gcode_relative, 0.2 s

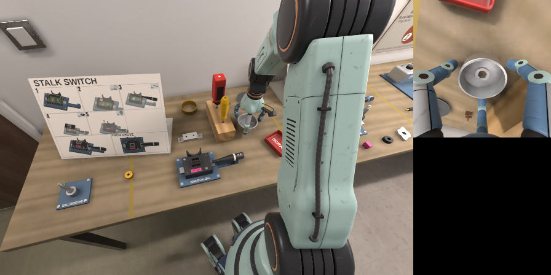R 368 -258 878, -1 0 -100, 33 94 0, 98, tips 0 -57 147, 50 29 147, -49 28 147. Base. Head -33 54. Camera 36 170 1466, 49 -32 -81, -55 -84 0

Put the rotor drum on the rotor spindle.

G91 G1 X0.0 Y0.0 Z0.0 A0.0 B0.0 C0.0 S89.2
M100 (thumb) 0.0 6.6 -0.1
M100 (index) -3.5 -1.6 0.0
M100 (middle) 4.0 -2.0 0.0
